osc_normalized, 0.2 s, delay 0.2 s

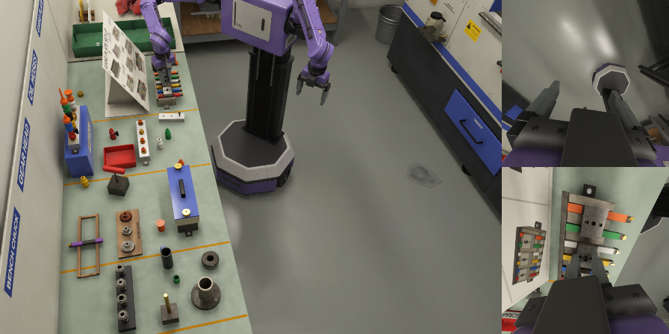R 468 -236 76, 0 0 -100, -92 39 0, 24. L 380 431 246, 0 0 -100, 0 -100 0, 94. Base. Camera 1646 858 1351, -57 -30 -76, -52 85 6

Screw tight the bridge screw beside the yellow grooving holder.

[0.000, 0.000, 0.000, 0.001, 0.001, -0.698, 1.00, 0.000, 0.000, 0.000, 0.000, 0.000, 0.000, -1.00, 0.000, 0.000, 0.000]
